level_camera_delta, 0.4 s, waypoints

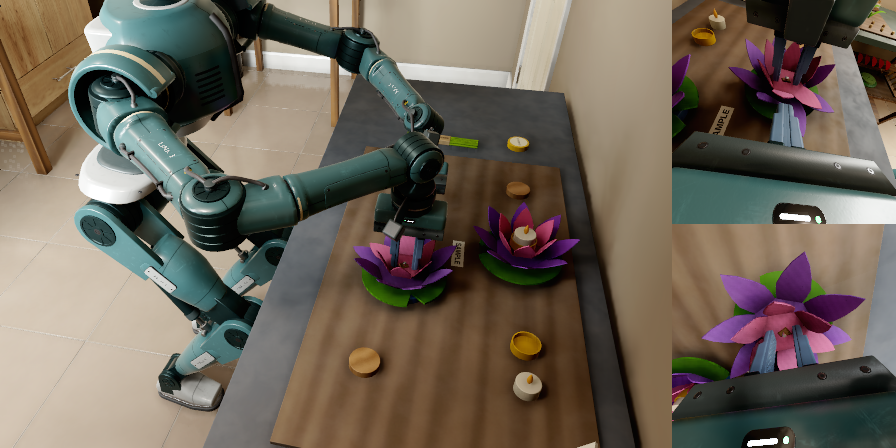R 114 671 694, -1 100 0, -98 -1 21, 24. L 130 661 778, -17 50 -85, -98 0 20, 0. Base. Camera 1472, 0 65 76, 100 1 0

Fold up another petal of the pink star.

R500504499 L493487472 B500500500
